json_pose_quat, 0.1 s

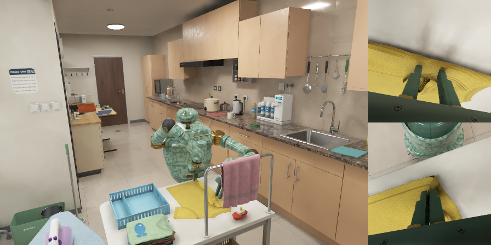R 321 19 36, -20 -8 -98, -23 97 -3, 4. L 563 130 28, 14 -40 -90, 94 34 0, 28. Base. Camera 1888 -212 824, -97 10 -22, 11 99 -3
{"right": {"position": [0.321, 0.019, 0.036], "rotation": [0.103, 0.116, -0.988, 0.027], "gripper": 0.004}, "left": {"position": [0.563, 0.130, 0.028], "rotation": [0.178, 0.562, 0.797, -0.128], "gripper": 0.028}, "base": [0.000, 0.000, 0.000]}

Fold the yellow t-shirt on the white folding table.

{"right": {"position": [0.318, 0.021, 0.044], "rotation": [0.104, 0.116, -0.987, 0.026], "gripper": 0.006}, "left": {"position": [0.563, 0.130, 0.029]}}
